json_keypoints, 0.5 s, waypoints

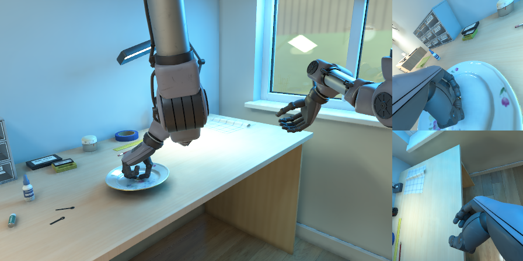R 479 -196 178, 31 86 -40, 44 -50 -75, 27, tips 15 26 124, 22 68 126, 5 68 125, -13 68 122, -33 69 110. L 393 315 18, 0 0 -100, -1 -100 0, 0, tips 15 -34 108, 21 -53 109, 5 -43 70, -11 -40 63, -27 -38 56. Base. Camera -456 217 430, 95 -11 -29, -12 -99 -2
{"right": {"points": [441.2, -299.3, 225.6, 468.6, -183.9, 195.8, 489.2, -207.5, 160.6], "thumb": [14.9, 25.8, 123.9], "index": [22.3, 68.0, 125.7], "middle": [5.0, 67.8, 125.0], "ring": [-12.7, 68.2, 121.5], "little": [-32.7, 69.0, 109.6]}, "left": {"points": [392.9, 315.6, 137.7, 392.9, 305.5, 17.7, 393.1, 325.5, 17.7], "thumb": [15.2, -33.9, 108.1], "index": [21.4, -53.3, 109.4], "middle": [5.0, -43.4, 70.2], "ring": [-11.4, -40.1, 62.8], "little": [-27.3, -38.5, 56.5]}, "base": [0.0, 0.0, 0.000]}

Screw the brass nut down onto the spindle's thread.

{"right": {"points": [441.0, -299.3, 225.7, 468.4, -183.9, 195.9, 489.1, -207.6, 160.6], "thumb": [15.1, 26.6, 124.0], "index": [22.7, 68.1, 125.7], "middle": [5.0, 67.7, 125.0], "ring": [-12.8, 68.7, 121.5], "little": [-32.1, 68.5, 109.6]}, "left": {"points": [393.2, 316.8, 137.6, 386.9, 309.0, 17.6, 399.8, 324.7, 17.6], "thumb": [15.4, -35.8, 107.3], "index": [21.5, -51.8, 108.4], "middle": [5.0, -43.4, 70.4], "ring": [-11.3, -40.1, 62.7], "little": [-27.0, -38.0, 56.9]}}
